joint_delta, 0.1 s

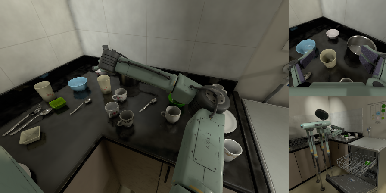R joints 1 97 -76 103 50 -66 -121, 665 544 1041, 55 68 -48, 78 -63 1, 120. Torso joints 604. Base. Head 32 39. Camera 229 45 1345, 66 41 -63, 52 -85 0

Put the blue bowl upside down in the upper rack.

R431491484454466524508500 B500500500
